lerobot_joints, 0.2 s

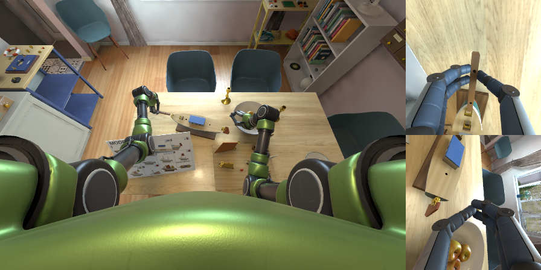R joints 13 -1 109 25 -108 -31, 539 -187 1011, 63 54 -55, 64 4 77, 0, tips 0 -4 145, 12 5 146, -12 5 146. L joints 13 28 59 17 -59 147, 660 337 895, -12 3 -99, 96 -25 -13, 6, tips 0 12 146, 12 -11 145, -12 -11 145. Torso joints 749. Base. Head 0 66. Camera 94 0 1732, 41 0 -91, 0 -100 0
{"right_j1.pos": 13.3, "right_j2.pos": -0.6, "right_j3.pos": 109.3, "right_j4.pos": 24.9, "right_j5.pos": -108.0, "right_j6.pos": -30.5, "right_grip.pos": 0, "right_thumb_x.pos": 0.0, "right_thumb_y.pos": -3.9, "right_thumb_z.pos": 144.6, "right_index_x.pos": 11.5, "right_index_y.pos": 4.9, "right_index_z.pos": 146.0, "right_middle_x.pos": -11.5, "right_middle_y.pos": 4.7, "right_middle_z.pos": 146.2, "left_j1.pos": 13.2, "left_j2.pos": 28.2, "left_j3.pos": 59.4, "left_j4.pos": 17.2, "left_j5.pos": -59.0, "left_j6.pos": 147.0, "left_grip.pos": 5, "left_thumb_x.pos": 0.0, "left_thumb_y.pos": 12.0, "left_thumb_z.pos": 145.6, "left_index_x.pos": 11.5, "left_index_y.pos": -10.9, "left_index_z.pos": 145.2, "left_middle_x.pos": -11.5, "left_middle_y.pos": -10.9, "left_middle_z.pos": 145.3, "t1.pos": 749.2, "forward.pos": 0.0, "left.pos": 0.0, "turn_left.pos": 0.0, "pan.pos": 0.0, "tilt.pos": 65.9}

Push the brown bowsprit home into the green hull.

{"right_j1.pos": 12.5, "right_j2.pos": -0.2, "right_j3.pos": 105.1, "right_j4.pos": 33.1, "right_j5.pos": -108.5, "right_j6.pos": -20.4, "right_grip.pos": 0, "right_thumb_x.pos": 0.0, "right_thumb_y.pos": -1.7, "right_thumb_z.pos": 144.1, "right_index_x.pos": 11.5, "right_index_y.pos": 3.7, "right_index_z.pos": 145.7, "right_middle_x.pos": -11.5, "right_middle_y.pos": 3.3, "right_middle_z.pos": 145.8, "left_j1.pos": 13.2, "left_j2.pos": 28.2, "left_j3.pos": 59.4, "left_j4.pos": 17.2, "left_j5.pos": -59.1, "left_j6.pos": 147.0, "left_grip.pos": 0, "left_thumb_x.pos": 0.0, "left_thumb_y.pos": -17.1, "left_thumb_z.pos": 129.5, "left_index_x.pos": 11.5, "left_index_y.pos": 16.0, "left_index_z.pos": 130.3, "left_middle_x.pos": -11.5, "left_middle_y.pos": 15.4, "left_middle_z.pos": 130.3, "t1.pos": 749.2, "forward.pos": -0.1, "left.pos": -0.1, "turn_left.pos": 0.0, "pan.pos": -0.1, "tilt.pos": 65.9}
